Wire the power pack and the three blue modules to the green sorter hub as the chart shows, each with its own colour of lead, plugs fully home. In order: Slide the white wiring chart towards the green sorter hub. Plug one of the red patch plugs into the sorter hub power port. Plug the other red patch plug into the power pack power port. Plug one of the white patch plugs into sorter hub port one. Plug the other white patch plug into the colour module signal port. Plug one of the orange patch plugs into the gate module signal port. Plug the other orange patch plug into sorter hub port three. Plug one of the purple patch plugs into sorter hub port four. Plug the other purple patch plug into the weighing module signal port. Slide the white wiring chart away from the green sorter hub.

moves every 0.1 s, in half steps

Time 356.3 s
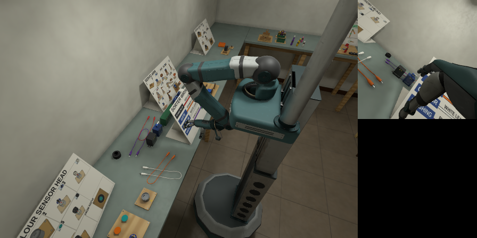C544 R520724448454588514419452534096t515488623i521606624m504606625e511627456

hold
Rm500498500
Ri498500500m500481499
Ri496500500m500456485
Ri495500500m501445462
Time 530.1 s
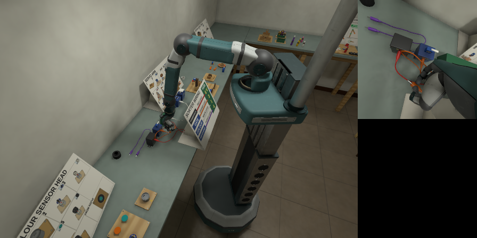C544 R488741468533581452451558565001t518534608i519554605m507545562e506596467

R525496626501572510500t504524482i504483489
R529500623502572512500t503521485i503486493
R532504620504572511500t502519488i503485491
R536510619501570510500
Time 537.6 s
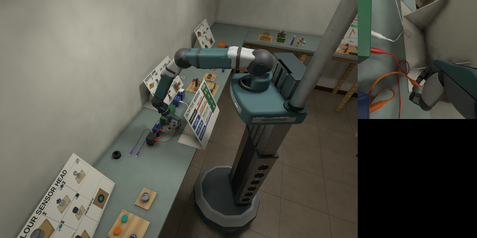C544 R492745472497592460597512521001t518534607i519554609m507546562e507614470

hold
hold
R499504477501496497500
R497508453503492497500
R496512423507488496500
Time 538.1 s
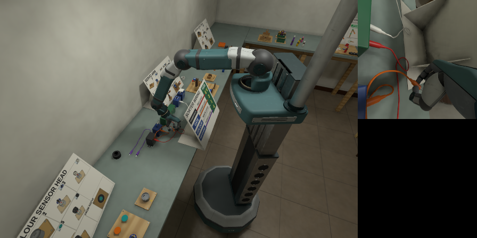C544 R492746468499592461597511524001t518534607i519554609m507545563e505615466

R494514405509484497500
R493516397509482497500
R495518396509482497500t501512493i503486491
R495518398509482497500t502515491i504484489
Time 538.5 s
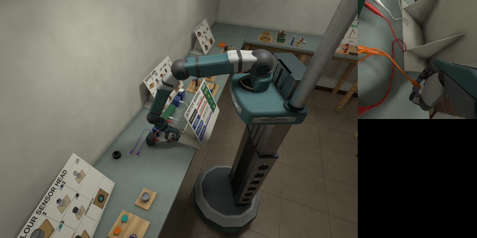C544 R491750446506595469593506536001t518534607i519554609m507545563e503619447

R494516399510482499500t502517490i504482487
R494516401510484499500t502519489i505480486
R496520406510484499500t502521487i505479484
R502530430506488500500t503523485i506477482
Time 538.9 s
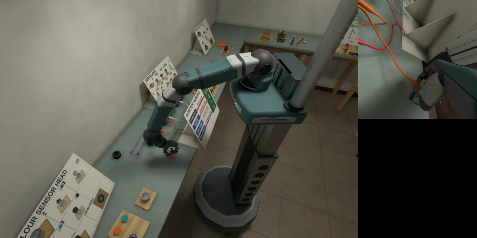C544 R490754424511597478588501548000t518534606i519554609m507545563e505626427

R506538456503490501500t502521486i505478483
R507536477500492500500t503521486
R508532487t502518489i504481486m500501499
R508526491498496501500t501514493i503484490m500501498
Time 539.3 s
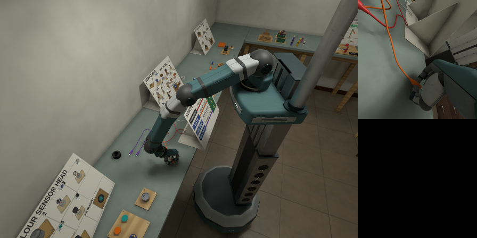C544 R491761417513597480585500553000t518535606i519554609m507545562e509635421

R506518492498496501500t501510495i503487492
R503510495m499500500
Rm500500501
Rt501513492i503485490
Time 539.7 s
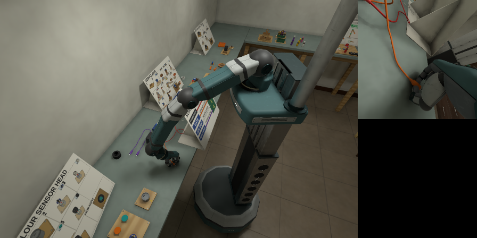C544 R492763416513597480584500555001t518534607i519554609m506546561e510638421

Rt502516491i504483489
Rt502518490i504481487m500499501
Rt502520488i504479485
Rt502522486i505478483
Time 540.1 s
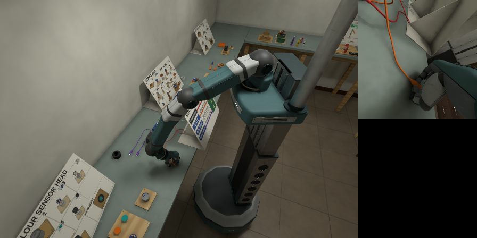C544 R492763416513597480584500555000t518534606i519554609m507545562e510637421

Rt503523485i505477482
Rt503517490i504482488
Rt501506497i501493496
Rt500498500i500501500
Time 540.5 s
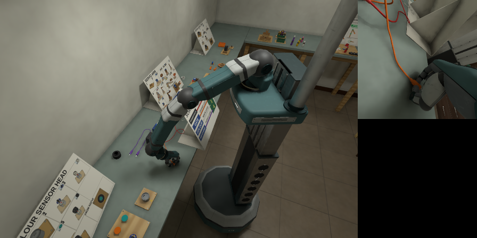C544 R492763416513597480584500555000t518534606i519554609m507545563e510637421

Rt499496500i500503500
Rt499495500i500504500
Rt499489500i499515500m500499505
Rt499490500i498516499m500498507
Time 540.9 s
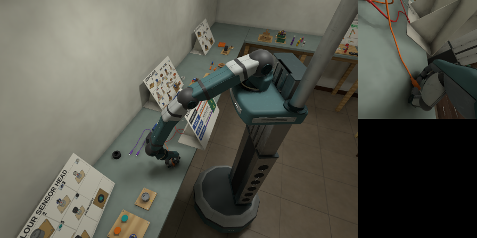C544 R492764416513597480584500555010t517527606i519560608m507544564e510638421

Rt500497500i498514499m500498507
Rt500503500i498508499m500500506
Ri499501500m500501505
R500496500i500496501
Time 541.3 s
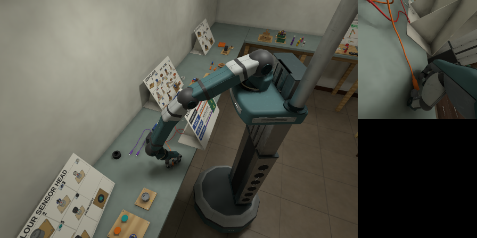C544 R492764416513597480584500555018t517525607i517574607m507543573e510638421

R500476500i500494501
R500454500
R500446500i500498500
R500452500
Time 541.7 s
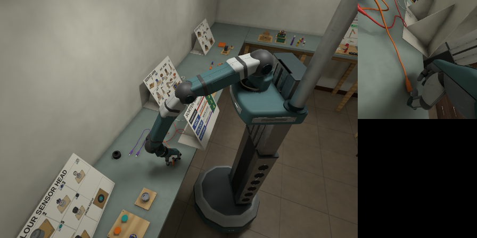C544 R492756416513597480584501555015t517526606i517568608m507544574e507628420

R500472500
R500490500
hold
hold
hold
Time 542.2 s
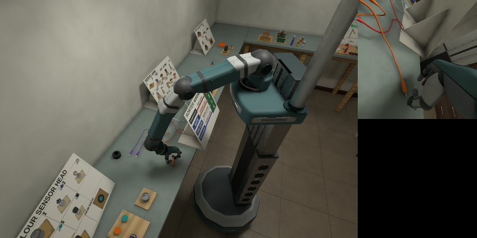C544 R492752416513597480584500555015t517526606i517568608m507544574e507624420

hold
hold
R501500502493492504500
R499500504482484508500
R499498509471472514500
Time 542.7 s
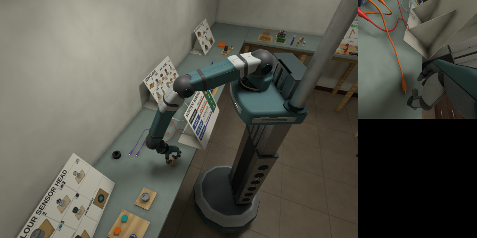C544 R492753416511596472579509561015t517526606i517568608m507544574e506621420

R499498511465462520500
R500500513461454523500
R497500511465448527500
R497498509467446528500
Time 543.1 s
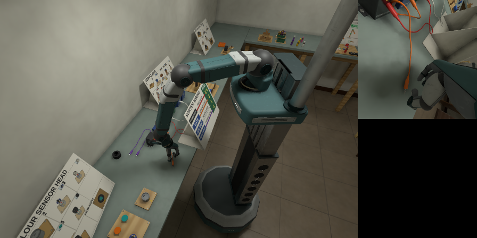C544 R491752418508587451549539577015t517526606i517568608m507544574e504611425

R499498509472444530500
R497498509477442531500
R496498508481440532500
R496500506485438532500
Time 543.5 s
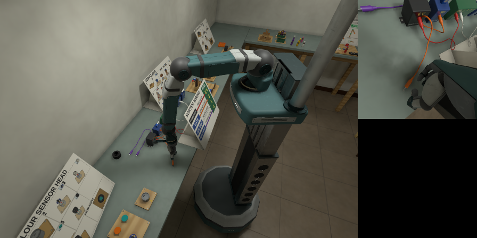C544 R491752419514580441502559581015t517526606i517568608m507544574e503606429

R496500506490438533500
R496500506494436534500
R496500506499436534500
R497500505503436535500
